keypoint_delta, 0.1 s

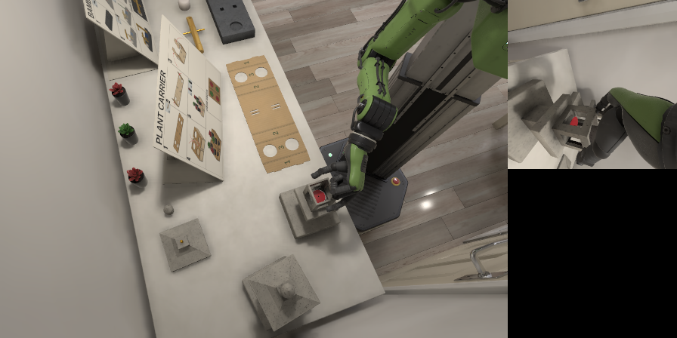R 198 740 242, -74 63 -25, 32 0 -95, 52, tips 15 1 125, 15 93 125, 7 44 67, -10 41 59. Base. Camera 931, 3 93 38, 100 -3 0

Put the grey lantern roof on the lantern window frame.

R500500500498500504501500495t500498500i500502500m500500506r500499506 B500500500
